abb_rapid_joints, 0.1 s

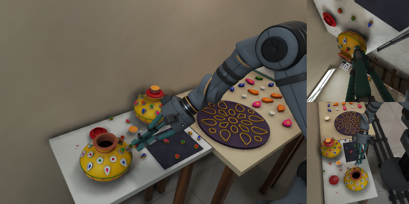R joints 80 -83 36 116 74 46 -60, 512 60 863, 29 66 -70, -30 -63 -72, 14. Torso joints 667. Base. Camera 69 353 1426, 64 -49 -59, -56 -82 7
MoveAbsJ [79.5,-83.1,35.7,115.8,74.2,46.1,-59.6], vmax, fine, tool0;
g_MoveTo 13.7;
Set_torso [666.6];
Set_base [0.0,0.0,0.0];

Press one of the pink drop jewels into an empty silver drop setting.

MoveAbsJ [79.7,-83.4,37.2,114.5,75.1,48.0,-61.9], vmax, fine, tool0;
g_MoveTo 0.0;
Set_base [0.0,-0.2,0.0];
